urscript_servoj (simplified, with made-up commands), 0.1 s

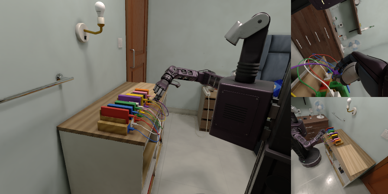R joints 83 49 -75 111 -53 52 103, 430 -8 920, 27 47 -84, -51 81 29, 8, tips 12 27 104, 20 47 106, 5 48 105, -8 35 47, -18 34 43. Torso joints 508. Base. Camera -15 631 1214, 59 -73 -34, -77 -64 3
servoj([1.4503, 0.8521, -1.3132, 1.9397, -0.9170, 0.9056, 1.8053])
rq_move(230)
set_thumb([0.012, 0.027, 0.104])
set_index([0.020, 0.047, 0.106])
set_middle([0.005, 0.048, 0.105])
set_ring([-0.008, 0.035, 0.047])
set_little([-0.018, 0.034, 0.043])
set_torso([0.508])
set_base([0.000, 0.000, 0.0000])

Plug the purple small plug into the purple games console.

servoj([1.4752, 0.8282, -1.3390, 1.9004, -0.9359, 0.9343, 1.8411])
rq_move(255)
set_thumb([0.015, 0.045, 0.098])
set_index([0.018, 0.037, 0.102])
set_middle([0.005, 0.040, 0.101])
set_ring([-0.009, 0.035, 0.048])
set_base([0.000, 0.000, 0.0001])
